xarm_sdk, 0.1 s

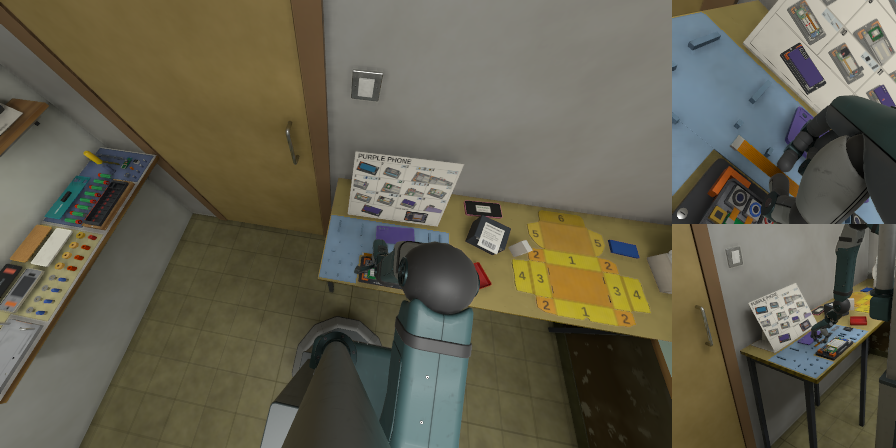R 38 507 39, -1 0 -100, 0 100 0, 0, tips 17 34 107, 19 54 108, 6 43 71. Base. Head 100 66. Camera -68 232 908, -7 40 -91, 98 18 0
arm.set_servo_cartesian([38.4, 506.6, 38.7, -179.8, -0.5, -179.8])
arm.set_gripper_position(0)
arm.move_thumb(17.3, 34.1, 106.9)
arm.move_index(18.9, 53.8, 107.6)
arm.move_middle(6.4, 43.5, 70.7)
base.move(0.0, 0.0, 0.0)
head.move(100.4, 65.9)

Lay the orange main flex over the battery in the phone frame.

arm.set_servo_cartesian([38.8, 506.6, 38.6, -179.8, -0.7, -179.7])
arm.move_thumb(17.3, 35.5, 106.2)
arm.move_index(18.8, 52.4, 106.8)
arm.move_middle(6.3, 43.5, 70.6)
base.move(14.5, 0.0, 0.0)
head.move(100.2, 65.9)
